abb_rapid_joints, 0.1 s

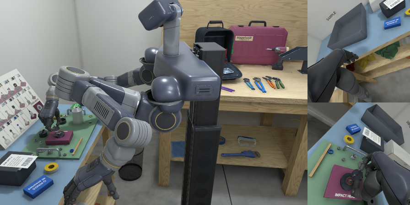R joints 36 68 -64 67 90 -82 -48, 558 -142 81, -8 3 -100, 29 96 0, 16, tips 17 24 107, 17 67 108, 7 45 63, -10 42 56, -22 42 51. L joints -1 110 84 125 -79 -104 -122, 296 407 183, 0 0 -100, -100 0 0, 96, tips 15 12 123, 21 -106 124, 4 -106 125, -13 -107 122, -28 -104 102. Torso joints 560. Base. Camera 180 924 699, -8 -90 -42, -100 9 1
T_ROB_R: MoveAbsJ [36.0,68.0,-64.3,67.0,90.1,-81.9,-48.0], vmax, fine, tool0;
T_ROB_R: g_MoveTo 16.5;
T_ROB_R: Set_thumb [17.2,24.4,106.9];
T_ROB_R: Set_index [17.4,67.1,108.0];
T_ROB_R: Set_middle [6.6,44.6,63.1];
T_ROB_R: Set_ring [-10.4,41.9,56.1];
T_ROB_R: Set_little [-22.0,41.7,50.8];
T_ROB_L: MoveAbsJ [-0.7,110.0,83.8,125.1,-79.0,-104.3,-122.2], vmax, fine, tool0;
T_ROB_L: g_MoveTo 96.0;
T_ROB_L: Set_thumb [15.1,12.0,123.1];
T_ROB_L: Set_index [21.1,-105.7,124.2];
T_ROB_L: Set_middle [4.0,-106.2,125.3];
T_ROB_L: Set_ring [-12.5,-106.9,121.5];
T_ROB_L: Set_little [-28.1,-104.4,102.2];
Set_torso [560.2];
Set_base [0.0,0.0,0.0];

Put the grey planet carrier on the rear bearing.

T_ROB_R: MoveAbsJ [37.6,67.7,-65.7,67.5,92.0,-83.2,-52.0], vmax, fine, tool0;
T_ROB_R: g_MoveTo 1.4;
T_ROB_R: Set_thumb [17.0,29.1,104.6];
T_ROB_R: Set_index [18.6,59.6,105.1];
T_ROB_R: Set_middle [6.6,44.7,63.1];
T_ROB_R: Set_ring [-10.7,42.1,56.1];
T_ROB_R: Set_little [-21.3,40.9,51.2];
